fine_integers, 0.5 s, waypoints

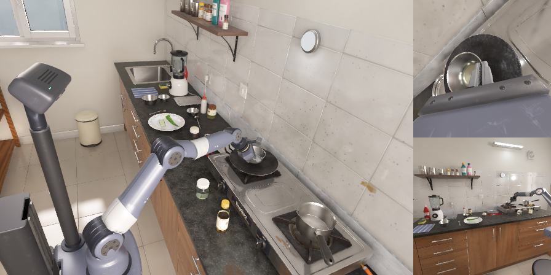R 797 153 185, 72 -5 -70, -30 -93 -24, 5. Base. Camera 85 -666 931, 39 76 -53, 91 -41 8
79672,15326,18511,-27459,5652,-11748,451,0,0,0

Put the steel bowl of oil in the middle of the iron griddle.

79712,15330,16892,-27440,5659,-11749,41,-1,-52,-1
